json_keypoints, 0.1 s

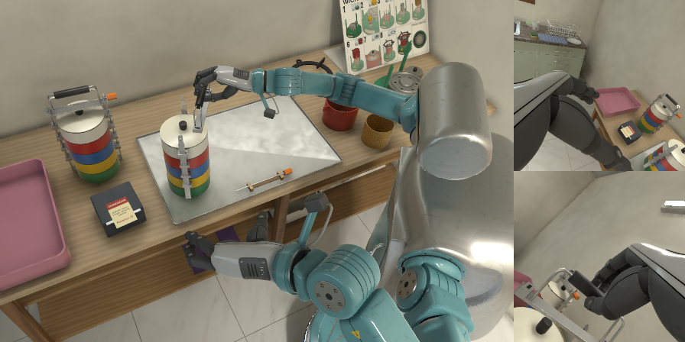R 664 -156 364, 73 15 -66, 65 14 75, 14, tips 15 32 124, 20 61 125, 4 62 125. L 436 317 545, 44 -72 -54, -82 -57 10, 96, tips 15 12 123, 21 -106 124, 4 -106 125. Base. Camera 311 666 1137, 15 -62 -77, -96 -28 4
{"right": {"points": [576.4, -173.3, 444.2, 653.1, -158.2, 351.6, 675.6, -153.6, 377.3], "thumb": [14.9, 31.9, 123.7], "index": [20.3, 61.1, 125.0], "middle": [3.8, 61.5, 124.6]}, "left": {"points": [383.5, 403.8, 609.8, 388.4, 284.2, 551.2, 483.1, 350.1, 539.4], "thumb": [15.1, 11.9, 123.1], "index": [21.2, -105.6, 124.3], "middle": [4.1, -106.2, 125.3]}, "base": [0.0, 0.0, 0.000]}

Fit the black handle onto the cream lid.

{"right": {"points": [611.5, -165.2, 448.8, 690.9, -140.7, 361.7, 703.9, -136.5, 377.1], "thumb": [16.3, 49.9, 117.7], "index": [20.1, 48.7, 120.5], "middle": [4.1, 55.7, 122.3]}, "left": {"points": [383.2, 403.7, 610.0, 388.1, 284.0, 551.4, 482.9, 349.9, 539.7]}, "base": [0.0, -0.2, 0.000]}
